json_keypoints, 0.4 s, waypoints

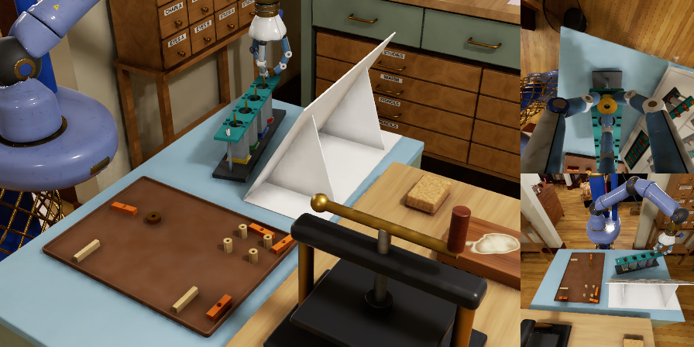R 406 473 932, 0 -1 -100, 97 -25 0, 24, tips 0 -20 146, 17 10 145, -18 10 146. Base. Camera 1264 -801 1660, -48 68 -56, 83 56 -3
{"arm": {"points": [406.1, 474.1, 1051.6, 385.0, 478.4, 931.6, 427.6, 467.5, 931.7], "thumb": [0.0, -20.0, 145.6], "index": [17.3, 9.5, 145.4], "middle": [-17.7, 9.8, 145.8]}, "base": [0.0, 0.0, 0.000]}

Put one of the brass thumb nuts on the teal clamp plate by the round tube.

{"arm": {"points": [405.9, 475.4, 1052.3, 399.7, 487.9, 932.2, 413.1, 462.0, 932.4], "thumb": [0.0, -11.2, 141.7], "index": [6.7, 3.0, 139.7], "middle": [-5.4, 3.0, 139.9]}, "base": [0.1, 0.0, 0.000]}
